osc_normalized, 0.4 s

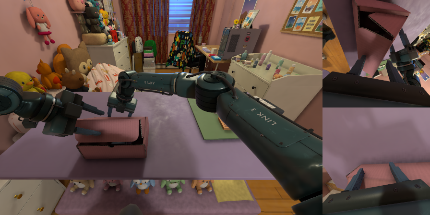R 584 84 60, 7 36 -93, -16 -91 -37, 72. L 447 121 167, 33 -58 -75, 86 -15 49, 58. Base. Head -12 36. Camera 114 -18 442, 79 -17 -59, -21 -98 0

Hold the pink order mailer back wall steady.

[0.000, 0.000, 0.000, 0.000, 0.000, 0.000, -0.31, 0.052, -0.012, -0.113, 0.000, 0.000, 0.000, -0.05, 0.000, 0.000, 0.000, 0.000, 0.000]
